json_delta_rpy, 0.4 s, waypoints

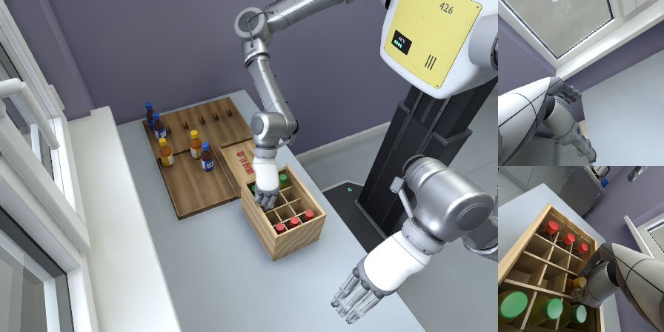R 575 38 123, 18 -5 -98, 29 96 0, 12, tips 15 31 134, 16 70 135, 7 49 67, -12 46 60. L 566 411 332, 0 0 -100, -98 -17 0, 104, tips 9 10 133, 25 -112 135, 7 -113 135, -11 -113 131. Base. Camera 867 538 964, -28 -58 -76, -90 43 0

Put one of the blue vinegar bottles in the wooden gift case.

{"right": {"position": {"x": 4.0, "y": -12.5, "z": 56.9}, "rotation": {"roll": 0.0, "pitch": 1.4, "yaw": 3.3}, "thumb": {"thumb_x": 0.1, "thumb_y": -0.1, "thumb_z": 0.0}, "index": {"index_x": 0.0, "index_y": -0.3, "index_z": 0.0}, "middle": {"middle_x": -0.1, "middle_y": -0.8, "middle_z": 0.6}, "ring": {"ring_x": 0.0, "ring_y": -0.5, "ring_z": 1.0}}, "left": {"position": {"x": -0.1, "y": -0.1, "z": 0.2}, "rotation": {"roll": 0.1, "pitch": 0.0, "yaw": 0.0}}}
